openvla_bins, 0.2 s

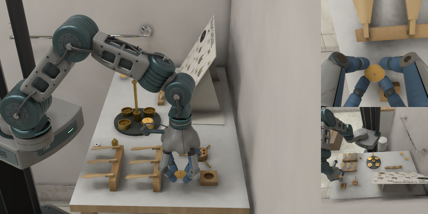R 57 187 1147, 2 89 46, 80 -30 53, 33, tips 0 -25 157, 26 0 157, 0 26 157, -26 0 157. Base. Camera 803, -3 -86 -52

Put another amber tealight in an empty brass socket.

127 105 151 129 140 135 29 128 128 128 128 128 128 128 128 128 128 128 128 128 128 128
